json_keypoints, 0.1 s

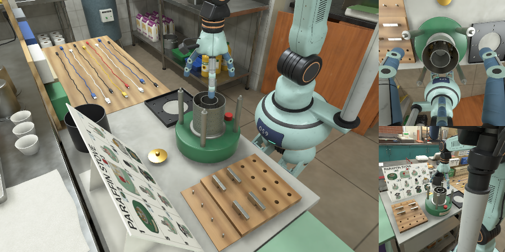R 365 -33 258, -1 0 -100, -57 -82 0, 142, tips 0 -82 146, 71 41 147, -71 41 147. Base. Camera 787 483 627, -43 -64 -64, -83 56 0
{"arm": {"points": [366.0, -33.4, 378.2, 411.3, 33.5, 258.0, 319.2, -99.9, 258.4], "thumb": [0.0, -82.1, 146.3], "index": [71.1, 41.0, 146.6], "middle": [-70.9, 41.3, 146.9]}, "base": [0.0, 0.0, 0.000]}

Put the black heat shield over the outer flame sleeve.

{"arm": {"points": [366.4, -35.0, 378.0, 411.6, 32.0, 257.9, 319.6, -101.4, 258.1], "thumb": [0.0, -82.0, 146.3], "index": [71.0, 41.0, 146.7], "middle": [-70.7, 41.4, 147.0]}, "base": [2.2, -13.7, 0.000]}
